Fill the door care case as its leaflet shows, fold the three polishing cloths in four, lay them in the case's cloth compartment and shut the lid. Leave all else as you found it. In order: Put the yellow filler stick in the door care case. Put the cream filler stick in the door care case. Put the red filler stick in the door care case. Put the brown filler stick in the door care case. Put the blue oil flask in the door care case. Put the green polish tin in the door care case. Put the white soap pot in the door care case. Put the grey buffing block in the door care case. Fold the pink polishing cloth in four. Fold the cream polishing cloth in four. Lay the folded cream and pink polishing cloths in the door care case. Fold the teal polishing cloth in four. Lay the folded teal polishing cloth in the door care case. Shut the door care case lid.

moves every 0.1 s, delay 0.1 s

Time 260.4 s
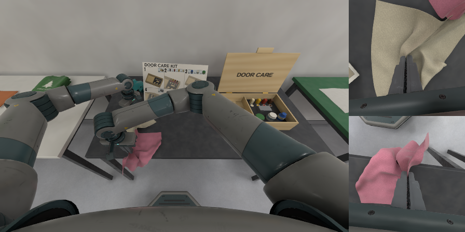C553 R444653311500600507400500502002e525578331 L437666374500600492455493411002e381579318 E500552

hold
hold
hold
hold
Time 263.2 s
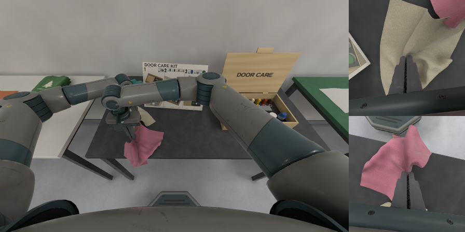C553 R448644324501600493400500494002e532572335 L438663379499600508460507408002e378578316 E500552

hold
R503496498499499501500 L501499500
R507495500499497501500 L503498499501499500500
R516490503500493501500 L507498495500496500500
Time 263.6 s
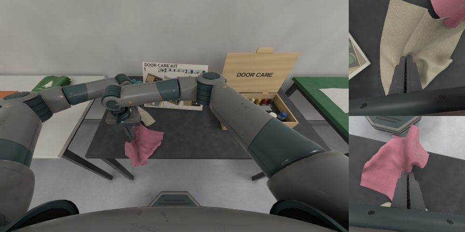C553 R448644324500600493400500494002e532572335 L438663379499600508461507408002e378578316 E500552

R526486507501489501500 L511497491499494500500
R535481511502485501500 L516496486497491500500
R541479513502482501500 L520496483496489499500
R544477514502481500500 L523496481496487499500
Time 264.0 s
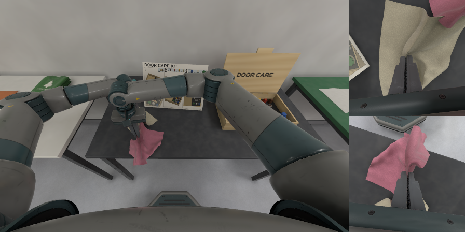C553 R455640327500600495402499483002e540570338 L441662377499600506466505406002e379579317 E500552

R545477514502480500500 L524496480497486499500
R545479514503480500500 L525496481498485499500
R546481515503480500500 L527496483498484499500
R547485515502481500500 L529496484499483500500
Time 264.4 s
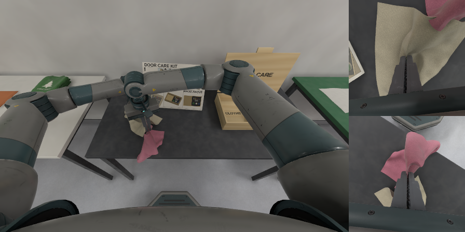C553 R469633332499600498408499461002e554564340 L448661371500600502481502402002e381580318 E500552

R548489516501481500500 L529497485499482500500
R549493516500481500500 L529497485500482500500
R549496515500481500500 L529497485500482500500
R549497515500481500500 L529496485500482500500
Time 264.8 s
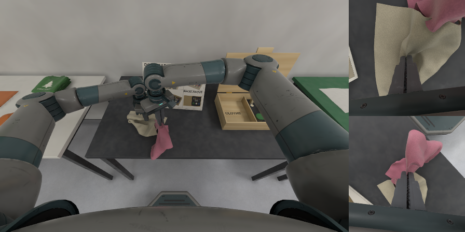C553 R485629338499600499419499441002e570560340 L457661366500600501502501400002e386582321 E500552

R549498515500482500500 L529497486500483500500
R546498515500483499500 L525497487500484500500
R540498513500485499500 L522498489500487500500
R529498509500489499500 L515498492500491500500
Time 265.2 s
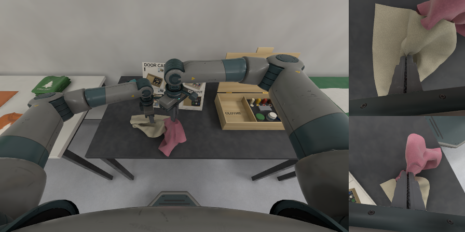C553 R501628343499600499434499425002e586559338 L467660361499600501522501402002e391585323 E500552

R518498505500493500500 L508499495500494500500
L503499497
R503499500 L501499498
hold
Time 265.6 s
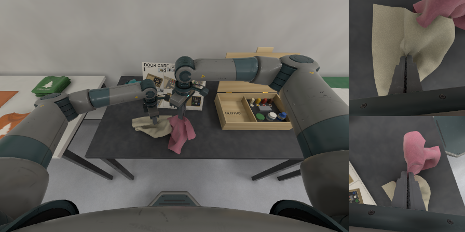C553 R509628346499600499442499418002e593558336 L470660359499600501531501405002e393586324 E500552

hold
hold
hold
R501498498
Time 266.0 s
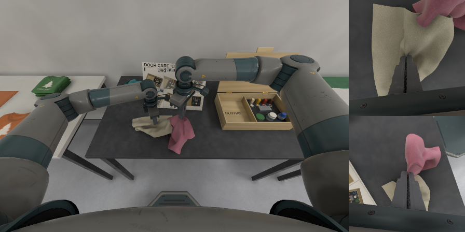C553 R509628346499600499442499418002e594558336 L471659359499600501531501405002e394586324 E500552

R501498497 L499499500
hold
hold
hold
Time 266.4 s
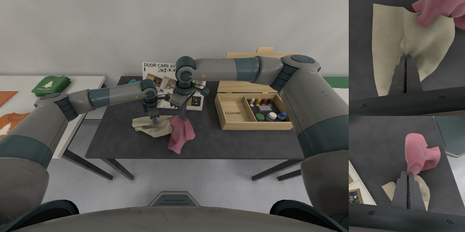C553 R509628346499600499442499418002e594558335 L470659359499600501531501405002e393586324 E500552

hold
hold
hold
hold
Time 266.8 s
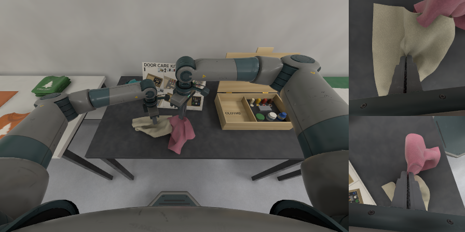C553 R509628346499600499442499418002e594558335 L470659359499600501531501405002e393586324 E500552

hold
hold
hold
hold
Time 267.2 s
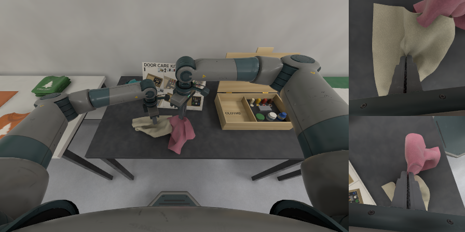C553 R509628346499600499442499418002e594558335 L470659359499600501531501405002e393586324 E500552

hold
hold
hold
hold
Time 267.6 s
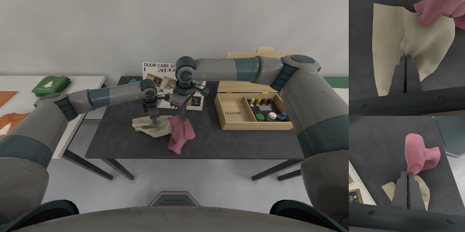C553 R509628346499600499442499418002e594558335 L470659359499600501531501405002e393586324 E500552

hold
hold
L500500499
L500501499500500500513
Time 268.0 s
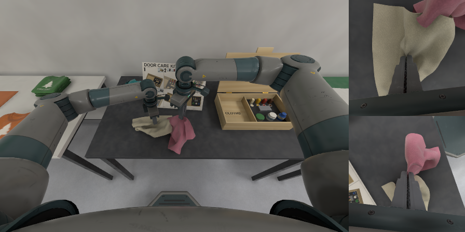C553 R509628346499600499442499418002e594558335 L470659359499600501531501405002e393586324 E500552

L499504499
L499506498500500499522
L498506498500501499500
L497502499500502499508
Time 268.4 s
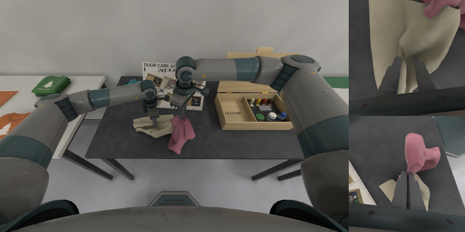C553 R509628346499600499442499418002e594558335 L470661359500600501531501405030e393587323 E500552

L495491500500506500500
R500498499 L492480500500510500504
R500495501 L488472501500514500500
R501491504 L484470501500517500500
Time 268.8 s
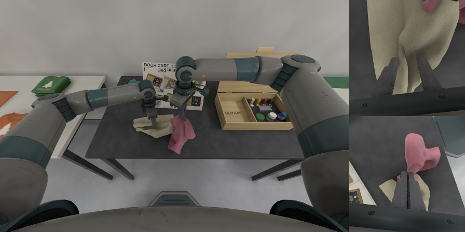C553 R509628346499600499442499418002e594558335 L468659359500600500525500403042e391585323 E500552

R502484509501499500500 L479473501500519500500
R504478515 L476476501500521500500
R505472519 L474479501500522500500
R505469522501500499500 L474480501500522500500
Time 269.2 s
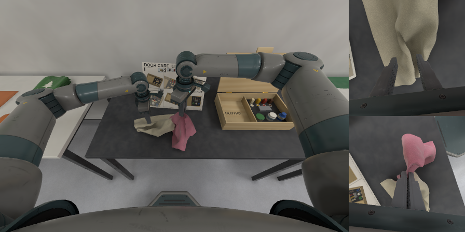C553 R510623349499600499443499418002e594555336 L462650360501600501504501400042e385579322 E500552

R505468523 L474481501500522501500
R505468524 L473481501500522501500
R506470526 L473481501500523500500
R507472528 L473481502499523500500
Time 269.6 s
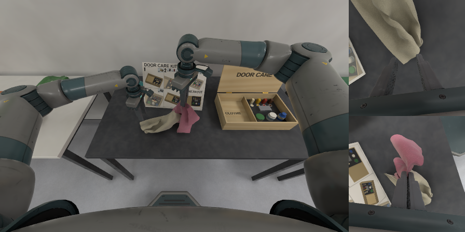C553 R511613357500600500443500418002e594549336 L453644361500600501478501403042e378573319 E500552

R507474529 L473480502499523500500
R508475530 L474481502500522501500
R507477527 L475482501500521501500
R506481523 L478484501500519500500
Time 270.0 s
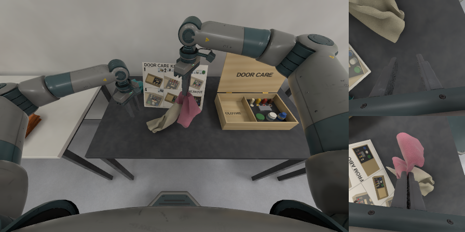C553 R514604367500600500443500418002e593544336 L443638362501600500452500412042e372568315 E500552

R504487516 L483488500500514500500
R502491509 L490492499500509500500
R502495504 L495495499
hold
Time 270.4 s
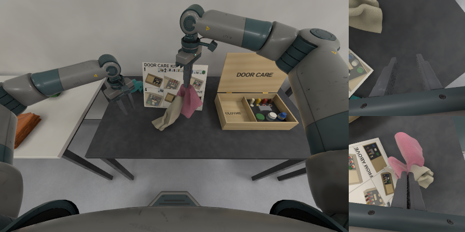C553 R515599373500600500443500418002e591541336 L437633362501600500437501423042e368566312 E500552

hold
hold
hold
hold
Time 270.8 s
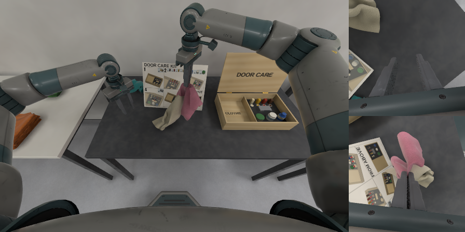C553 R515599374500600500443500418002e591541336 L436633362501600500436501423042e368565311 E500552

hold
L502499499
hold
hold
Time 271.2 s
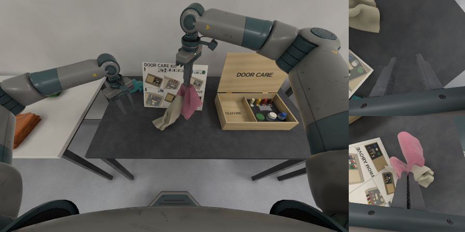C553 R515599374500600500443500418002e591541336 L436633362501600500436501423042e368565311 E500552

hold
hold
hold
hold
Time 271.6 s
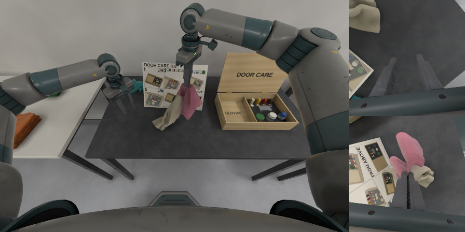C553 R515599374500600500443500418002e591541336 L437633362501600500436500423042e368565311 E500552

hold
hold
hold
hold
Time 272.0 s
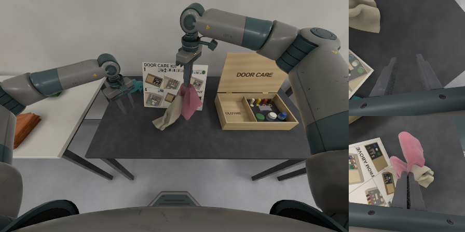C553 R515599374500600500443500418002e591541336 L437633362501600500436500423042e368565311 E500552

hold
hold
hold
hold
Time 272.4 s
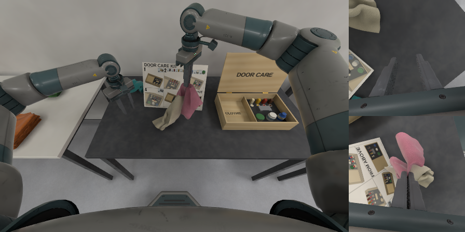C553 R515599374500600500443500418002e591541336 L437633362501600500436500423042e368565311 E500552

hold
hold
hold
hold
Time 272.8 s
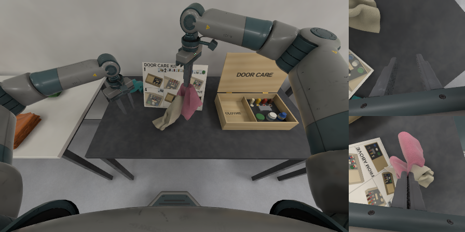C553 R515599374500600500443500418002e591541336 L437633362501600500436500423042e368565311 E500552

R501502498
R502506498
R504517497
R506527495
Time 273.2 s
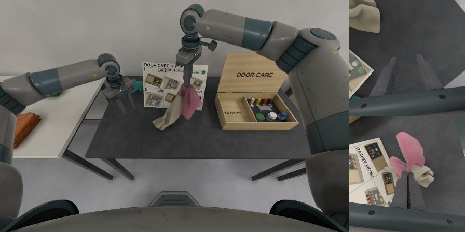C553 R515600374500600500443500418002e591541336 L437633362501600500436501423042e368565311 E500552

R507536490
R508540485500499500500
R508541479
R508540474500498500500
